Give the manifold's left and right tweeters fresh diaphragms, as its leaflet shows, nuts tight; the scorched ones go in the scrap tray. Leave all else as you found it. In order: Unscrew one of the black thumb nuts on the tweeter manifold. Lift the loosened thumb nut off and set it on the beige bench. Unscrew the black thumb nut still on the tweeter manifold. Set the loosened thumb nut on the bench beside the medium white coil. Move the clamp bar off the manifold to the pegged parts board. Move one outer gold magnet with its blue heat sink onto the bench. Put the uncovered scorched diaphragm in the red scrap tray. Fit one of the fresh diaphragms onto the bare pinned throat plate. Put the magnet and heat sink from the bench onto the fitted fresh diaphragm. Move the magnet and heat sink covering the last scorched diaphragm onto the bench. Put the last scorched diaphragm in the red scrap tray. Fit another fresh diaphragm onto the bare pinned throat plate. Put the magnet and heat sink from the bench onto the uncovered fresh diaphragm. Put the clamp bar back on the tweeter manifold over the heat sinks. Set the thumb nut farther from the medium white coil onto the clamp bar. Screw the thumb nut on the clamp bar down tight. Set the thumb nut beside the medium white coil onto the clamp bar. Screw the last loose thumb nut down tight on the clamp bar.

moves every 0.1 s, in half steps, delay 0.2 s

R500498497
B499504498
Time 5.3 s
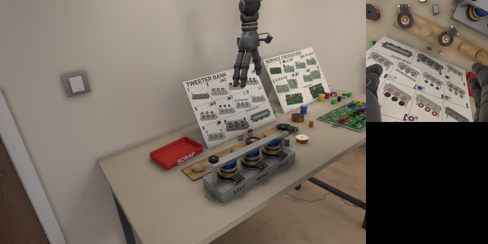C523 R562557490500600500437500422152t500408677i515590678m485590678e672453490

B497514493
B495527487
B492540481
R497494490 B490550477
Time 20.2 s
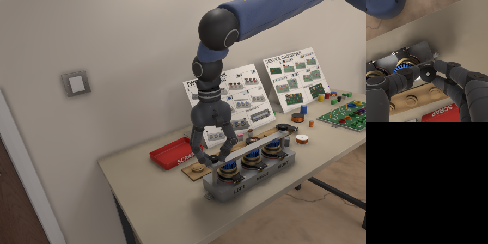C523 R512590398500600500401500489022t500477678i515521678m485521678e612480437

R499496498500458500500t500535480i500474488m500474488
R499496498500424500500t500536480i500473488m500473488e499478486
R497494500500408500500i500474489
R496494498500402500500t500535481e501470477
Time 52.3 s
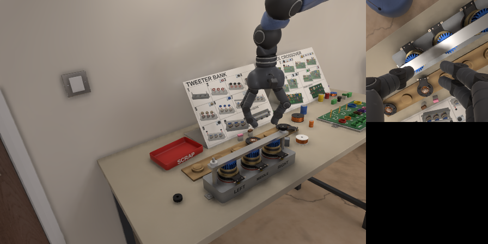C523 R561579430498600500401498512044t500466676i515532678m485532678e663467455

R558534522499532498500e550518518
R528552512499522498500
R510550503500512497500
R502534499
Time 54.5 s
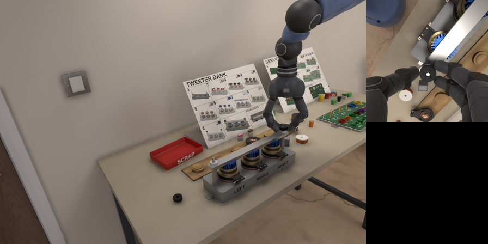C523 R578591437500600500409500542023t500476676i515522678m485522678e680472461

Rt500527486i500479490m500480491
Rt500535481i500473487m500473488
R500496497500478500500m500475489
R499494498500440500500t500534482i500472488m500474489e500490493
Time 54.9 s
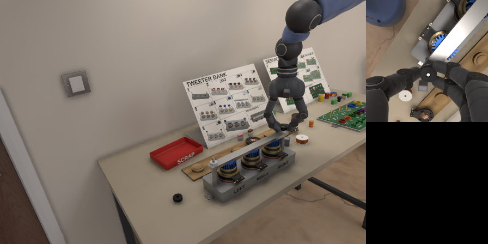C523 R578591437500600500409500541017t500479675i515519677m485519676e680472461

R499494498500414500500m500475489
R499494498500406500500e499484491
R499496498500406500500
R498496497500406500500e497484490
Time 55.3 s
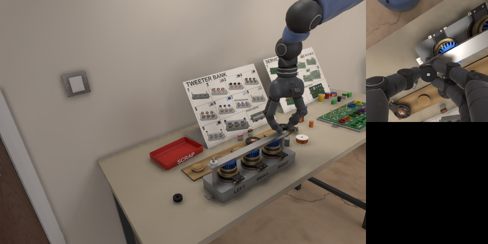C523 R578591438500600500400500495016t500480675i515519677m485518676e680470460

R498494497500406500500
R499494496500406500500e495484489
R499496496500408500500
R499496496500408500500e493482487
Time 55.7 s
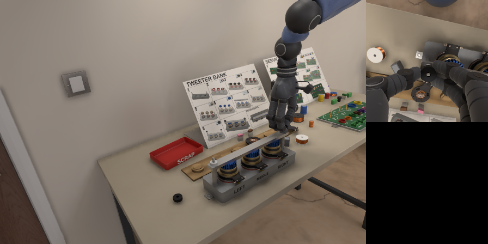C523 R578591438500600499428500430016t500479675i515518677m485518676e679466457

R499494496500406500500
R498494494501404502500e494482485
R498496494500402500500
R499496496500402500500
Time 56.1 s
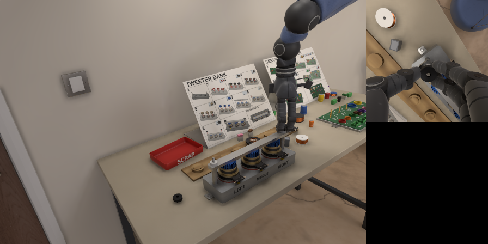C523 R577591438500600500501500400016t500479675i515519677m485518676e678461453

R499496496500404500500e494482485
R501496494501404502500
R501496494501402502500e494480485
R501496494500402500500
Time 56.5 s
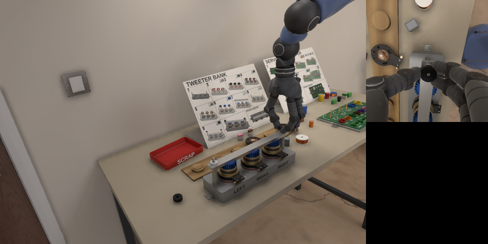C523 R577591438501600500568500427016t500479675i515519677m485518676e676457450

R501496494500404500500e493482483
R501496494500404500500
R501494494500404500500e496482484
R501496494498402501500
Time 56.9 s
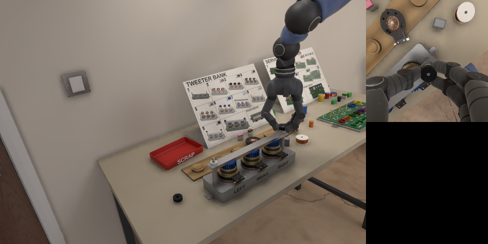C523 R577591438501600501600499492016t500480675i515519677m485518676e674452445

R501496494498402501500e497482485
R502494496501404502500
R502496496501404502500e494482482
R502496496498404501500
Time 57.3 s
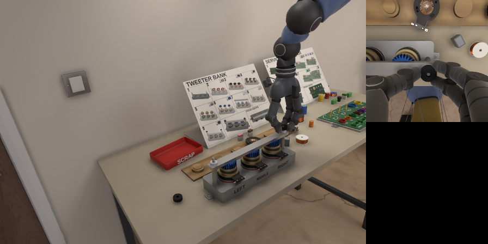C523 R577591437500600501579499562016t500480675i515519677m485518676e672447441

R502494496498402501500e494484482
R500496497500402500500
R500496497500404500500
R500494497498422501500e496488484
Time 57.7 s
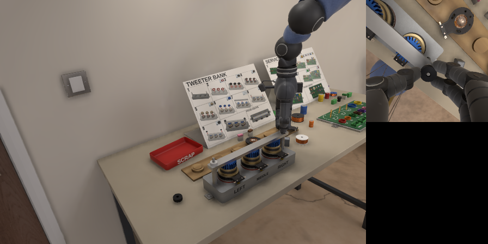C523 R578591437500600501516499599016t500480675i515519677m485518676e671442436

R500496497500460500500
hold
hold
Rt500528487i500477490m500480492e506514515
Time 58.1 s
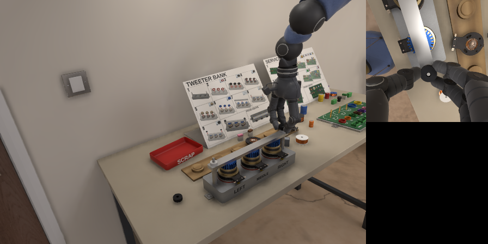C523 R578591437500600501480499598016t500480675i515519677m485518676e670440433

Rt500511496i500491497m500492498e510520525
Rt500499500i500501500m500501500e509522526
R498496497499506498500t500498500i500502500m500502500e511528532
R498498497500538500500t500497500i500503500m500503500e524564567
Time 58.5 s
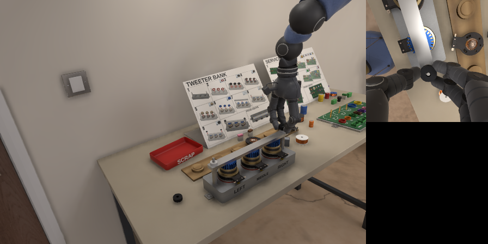C523 R578591437500600501481499598018t500478675i515520677m485519677e672443436

R498498497500574500500t500497500i500503500m500503500e534602599
R499498498500592500500t500495500i500507500m500505500e525588578
R499498498500596500500t500496501i500507500m500506500
R496496495502596499500t500497501i500505500
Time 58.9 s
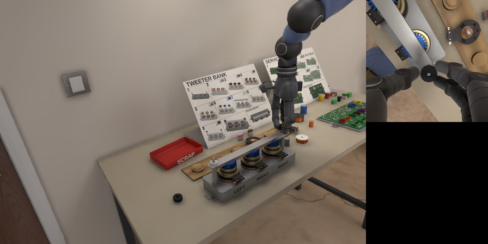C523 R577591437499600500527500596027t500474675i515524678m485524677e677458451

R498496494500596497500t500498501m500503501e497522517
R499498498500596500500
R500500500500596500500t500499500e502522516
R501500502502596499500
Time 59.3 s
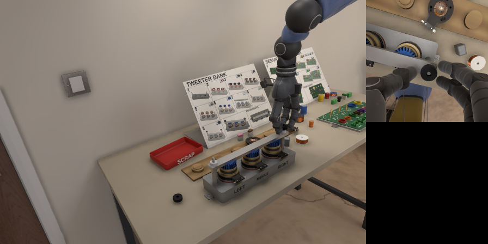C523 R577590437500600500579500561035t500471676i515529678m485529678e677462454

R499496498502596499500
R500498497500596500500e505522514
R499498498500596500500
R500496500502596499500
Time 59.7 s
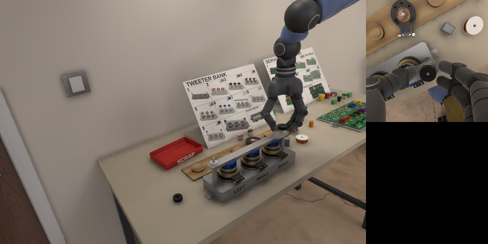C523 R577591438500600500598500483036t500470676i515529678m485529678e678467458

R502498499502596499500e502520513
R500498497500594500500
R500496497500592500500e504506505
R502498499500590500500e503500500
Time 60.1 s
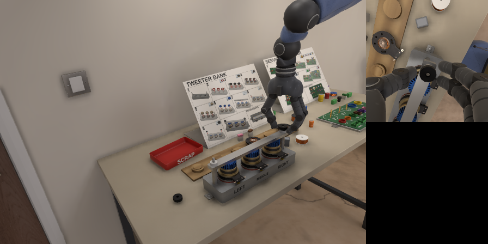C523 R577591438500600500569500427036t500470676i515529678m485529678e679470460

R500496497500592500500
R502498496500594500500e504520512
R502498499502594499500
R502498499502596499500e503520510
